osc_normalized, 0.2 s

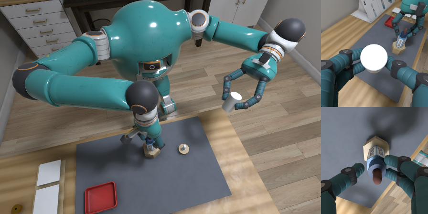R 527 -150 970, 1 0 -100, -91 -41 -1, 29, tips 0 -24 145, 12 23 147, -12 23 147. L 551 102 1096, 35 -79 -51, -92 -40 0, 25, tips 0 22 145, 12 -21 146, -12 -20 146. Base. Camera 744 -187 1496, -52 18 -84, 35 94 -1

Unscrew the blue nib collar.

[-0.001, -0.006, 0.000, 0.000, 0.000, -0.659, 0.53, 0.000, 0.000, 0.000, 0.000, 0.000, 0.000, 0.000, 0.000, 0.000, 0.000, 0.000, 0.000, 0.000, 0.000, 0.000, 0.84, 0.000, 0.000, 0.000, 0.000, 0.000, 0.000, 0.000, 0.000, 0.000, 0.000, 0.000, 0.000]
